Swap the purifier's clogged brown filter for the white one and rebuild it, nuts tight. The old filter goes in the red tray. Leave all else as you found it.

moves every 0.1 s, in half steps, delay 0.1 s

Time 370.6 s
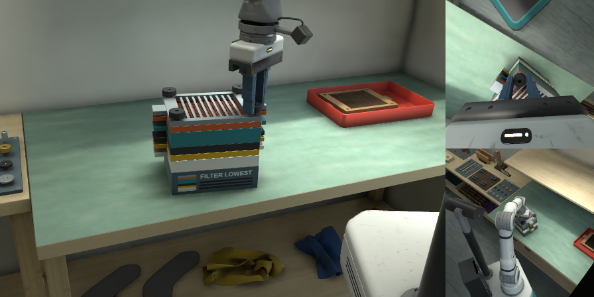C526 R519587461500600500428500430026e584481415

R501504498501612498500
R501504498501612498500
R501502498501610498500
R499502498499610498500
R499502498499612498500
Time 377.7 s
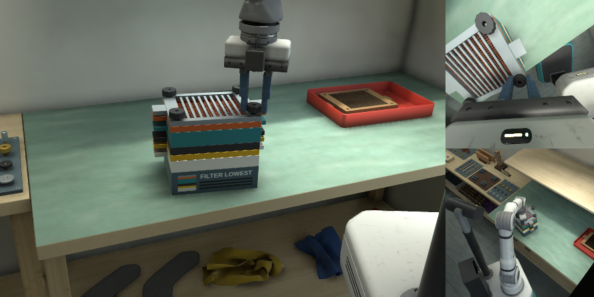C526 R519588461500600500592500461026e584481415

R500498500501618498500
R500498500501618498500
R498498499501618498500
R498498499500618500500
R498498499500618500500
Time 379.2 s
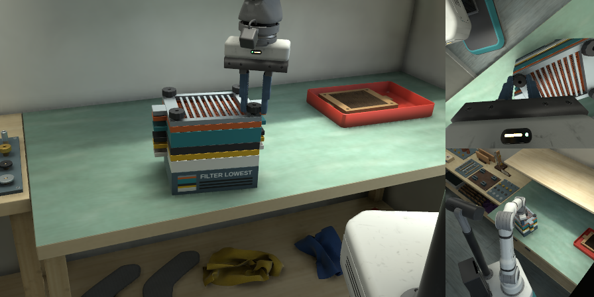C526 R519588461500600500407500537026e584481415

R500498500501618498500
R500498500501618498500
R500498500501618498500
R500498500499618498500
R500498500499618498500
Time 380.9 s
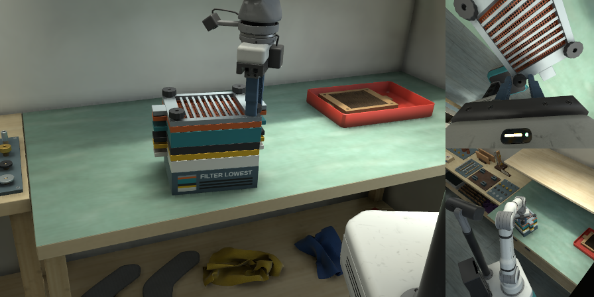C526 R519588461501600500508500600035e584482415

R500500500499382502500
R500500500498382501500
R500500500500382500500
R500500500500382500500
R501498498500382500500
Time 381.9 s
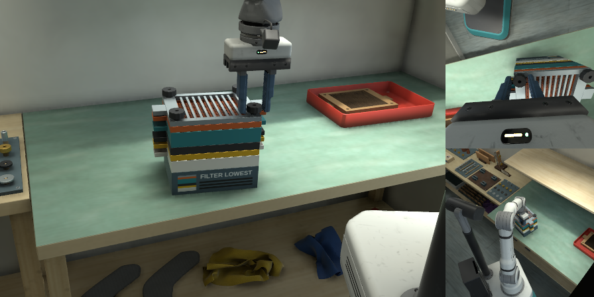C526 R519588461500600500409500457035e584481415

R500500500500384500500
R500500500500384500500
R500500500500382500500
R500498500499382502500
R500498500499382502500
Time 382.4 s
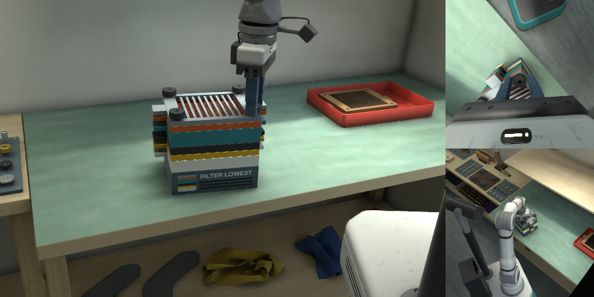C526 R519588461500600500491500400035e584481415

R500500500500382500500
R500500500500382500500
R500500500500382500500
R500500500500382500500
R500500500500382500500
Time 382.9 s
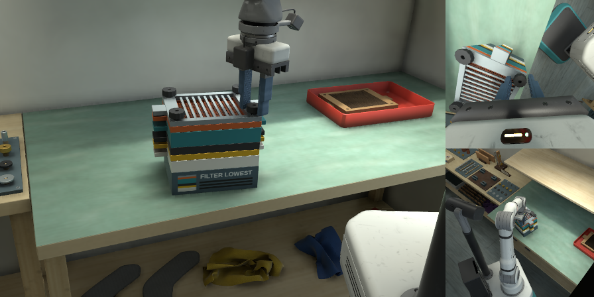C526 R519588461500600500581500442035e584481415

R500500500499382502500
R502500501499384502500
R502498501499384502500
R500498500500382500500
R500500500500390500500
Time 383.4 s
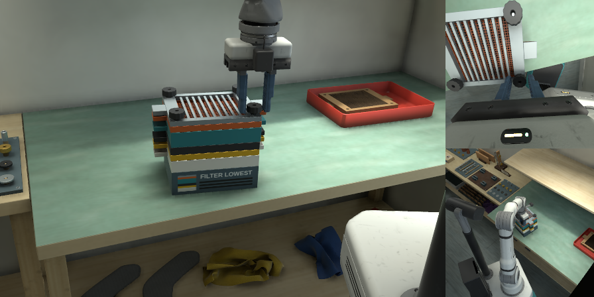C526 R519587461500600499591500541035e584481415

R500500500500428500500
R500500500
hold
R500500500500500500483
hold
hold
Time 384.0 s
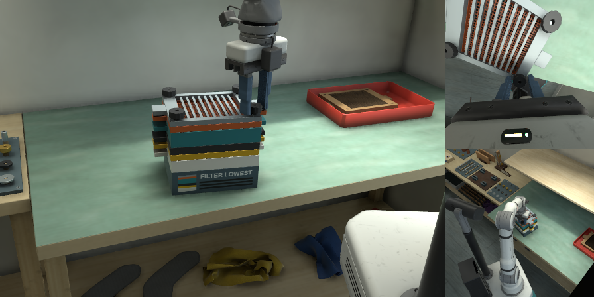C526 R519588461501600499574500567035e584482416

hold
hold
hold
hold
R500500500500500500490
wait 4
R500500500500546500500
R500500500500592500500
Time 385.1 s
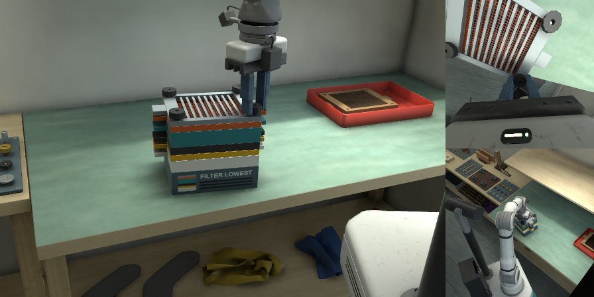C526 R519588461500600499581500559026e584482416

R500500500500616500500
R500500500501618498500
R500500500501618498500
R500500500501618498500
R500500500501618498500
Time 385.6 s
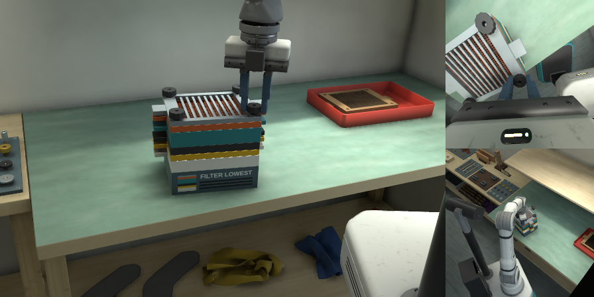C526 R519588461499600499592501461026e585481415

R498500499501618498500
R498500499499618498500
R498500499499618498500
R498500499499618498500
R498500499499618498500
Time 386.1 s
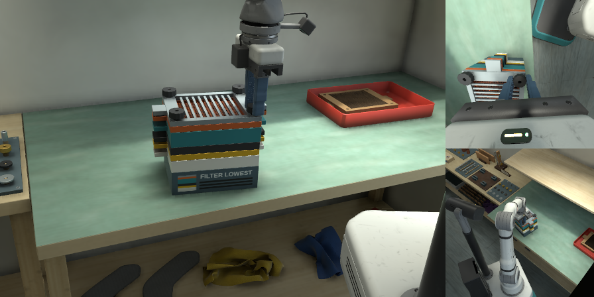C526 R519588461499600500512501401026e585481415

R498500499499618498500
R498500499498618499500
R498500499500616500500
R498500501500616500500
R499500502500618500500
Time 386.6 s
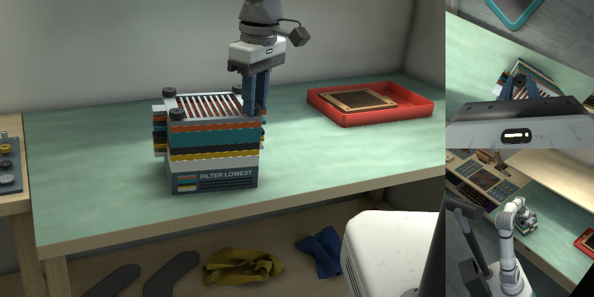C526 R519588461500600500421500439026e584481415

R499500502500618500500
R499500502500618500500
R499500502500618500500
R499500502501618498500
R499500502501618498500
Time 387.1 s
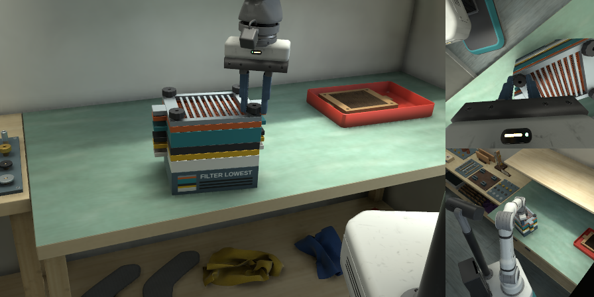C526 R519588461500600500407500537026e584481415

R500500500501618498500
R500500500499618498500
R500500500499618498500
R500500500499618498500
R500500500499618498500
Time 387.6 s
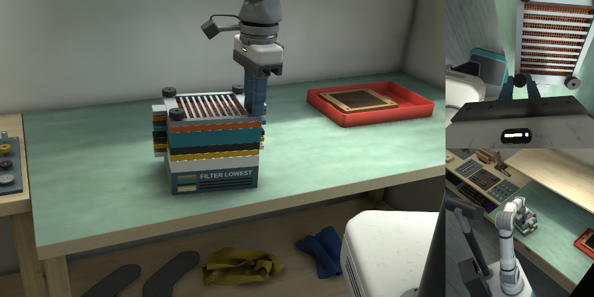C526 R519588461500600500486500599026e584481415

R500500500499610498510
R500500500498572499500
R500500500500530500500
hold
hold
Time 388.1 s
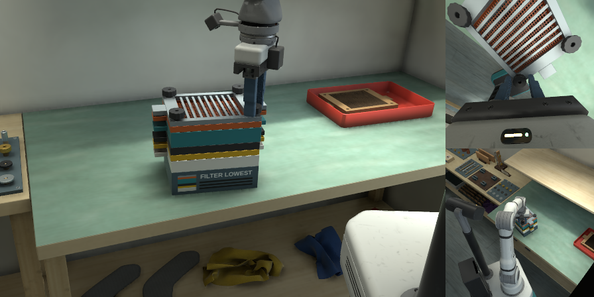C526 R519588461500600500538500593036e584482415

hold
R500500500498454499500
R500500500498408499500
R500500500500384500500
R502498501499382502500
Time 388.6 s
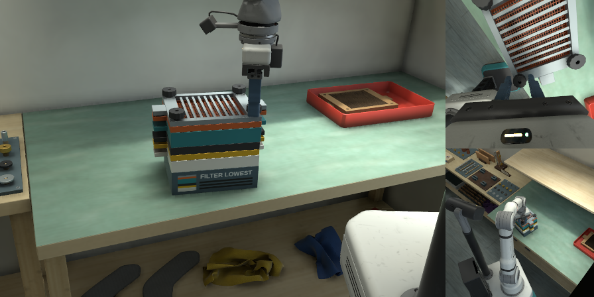C526 R519588461501600500487501599036e584482416

R502498501499382502500
R500500500499382502500
R500500500500382500500
R500500500500382500500
R500500500500382500500
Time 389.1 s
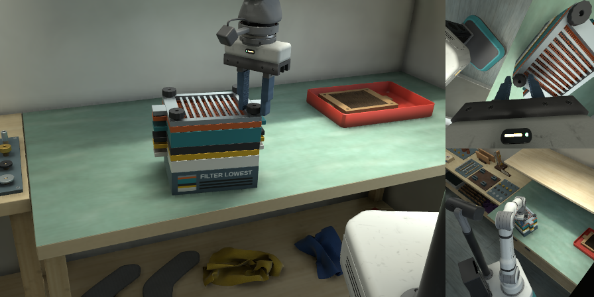C526 R519588461501600500408501539036e584482415

R500500500499382502500
R500498500499382502500
R500498500500382500500
R500500500500382500500
R500500500500382500500
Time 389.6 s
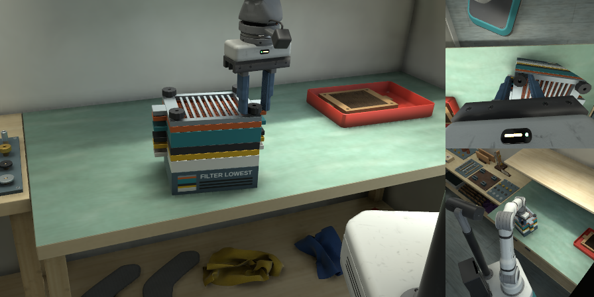C526 R519588461500600500420500440036e584481415

R500500500500384500500
R500500500500384500500
R500500500500382500500
R500500500499382502500
R500498500499382502500
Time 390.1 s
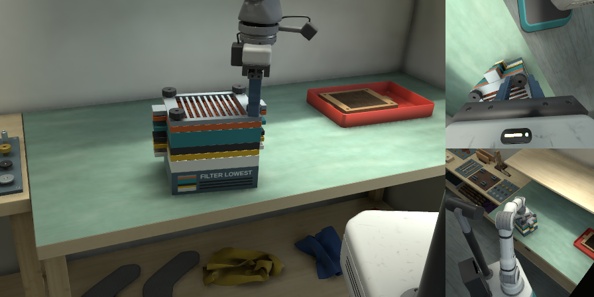C526 R519588461500600500512500401036e584481415

R500500500500382500500
R500500500500382500500
R501500498500382500500
R500498500500382500500
R500498500500382500500
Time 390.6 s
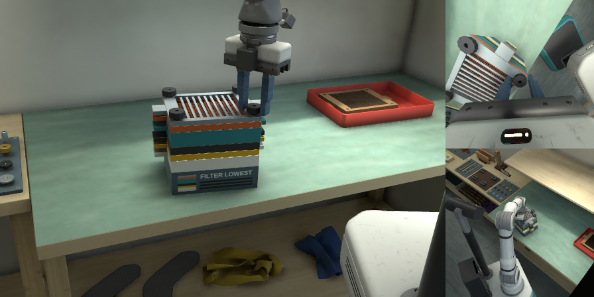C526 R519588461500600500592500460036e584481415

R500500500499384502500
R500500500499384502500
R502500501500382500500
R500500500500388500500
R500500500500428500500
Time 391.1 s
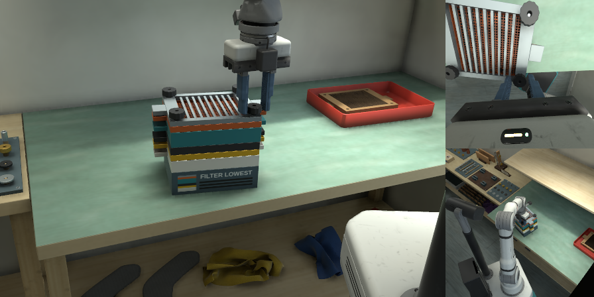C526 R519588461500600500582500558036e584482416

hold
R500500500500496500500
R500500500500500500482
hold
hold
hold
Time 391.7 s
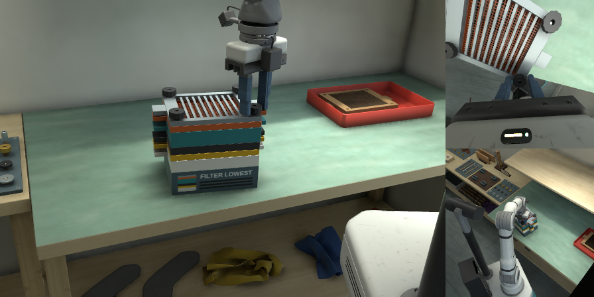C526 R519588461500600500574500567028e584482416

hold
hold
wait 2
R500500500500546500500
R500500500500592500500
R500500500500616500500
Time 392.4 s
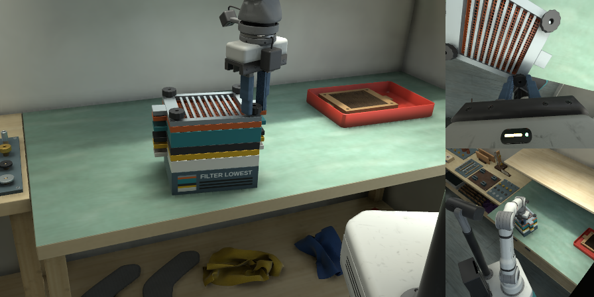C526 R519588461500600500586500551026e584482416

R500500500500618500500
R500500500500618500500
R500500500501618498500
R498500499501618498500
R498500499501618498500
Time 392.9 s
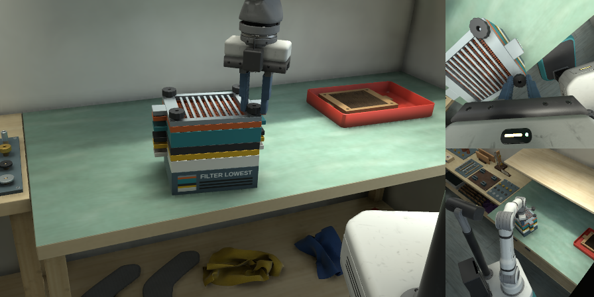C526 R519588461500600500587500452026e584481415

R498500499501618498500
R498500499500618500500
R498500499500618500500
R498500499500618500500
R498500499500618500500
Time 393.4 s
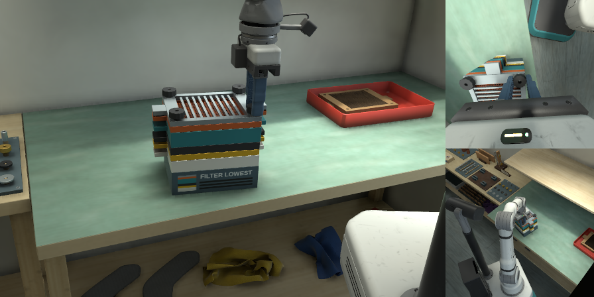C526 R519588461500600500502500400026e584481415

R498500501500618500500
R498500501501618498500
R498500501501618498500
R499500502501618498500
R499500502501618498500
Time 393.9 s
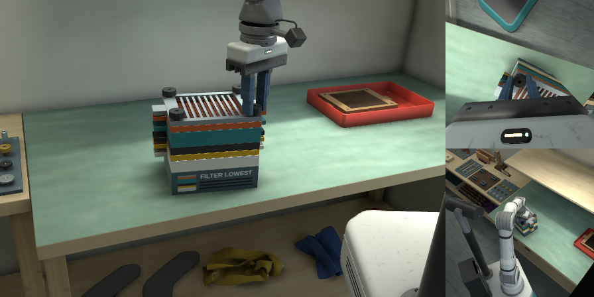C526 R519588461500600500415500448026e584481415

R499500502501618498500
R499500502501618498500
R499500502501616498500
R499500502501616498500
R499500502501618498500
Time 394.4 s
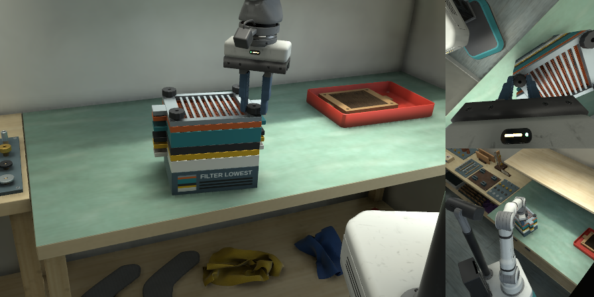C526 R519588461500600500412500547026e584481415

R499500502499618498500
R500500500499618498500
R500500500499618498500
R500500500499618498500
R500500500499610498510
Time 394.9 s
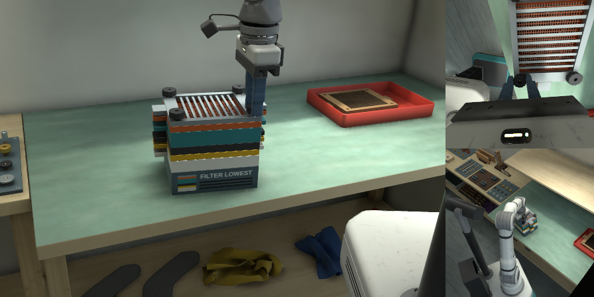C526 R519588461500600500496500600026e584482415

R500500500500572500509
R500500500500530500500
hold
hold
hold
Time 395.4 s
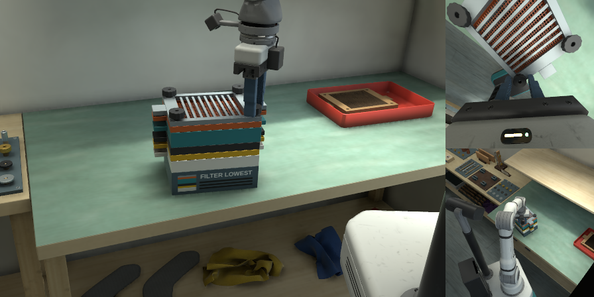C526 R519588461500600500538500593035e584482416

R502498501500454500500
R502498501500406500500
R500500500500384500500
R500500500500382500500
R500500500500382500500
